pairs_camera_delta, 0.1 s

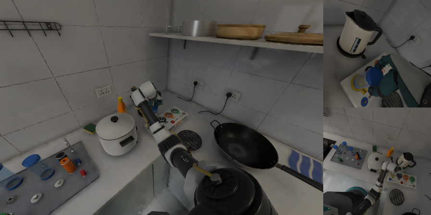R -53 7 784, -3 82 57, 34 -53 78, 57, tips 15 10 124, 23 82 125, 6 83 125, -10 41 61, -22 40 55. Base. Head -45 34. Camera 1465, 2 -81 -58

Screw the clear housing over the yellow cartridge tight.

position x=-1 y=-1 z=-1 rotation rx=+0.8 ry=-22.2 rz=-15.2 grip=-1 thumb thumb_x=+0 thumb_y=+1 thumb_z=+0 index index_x=+0 index_y=+0 index_z=+0 middle middle_x=+0 middle_y=+0 middle_z=+0 ring ring_x=+0 ring_y=+0 ring_z=+2 little little_x=+0 little_y=+0 little_z=+2 | head pan=+0.1 tilt=+0.0
